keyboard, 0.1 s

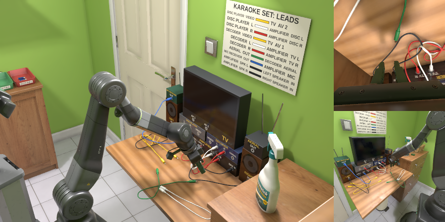R 144 930 1124, 43 90 8, -28 5 96, 22. Base. Camera 1822, 0 49 87, 100 1 0

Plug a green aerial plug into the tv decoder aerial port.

> a15 f6 w3 i1 e2
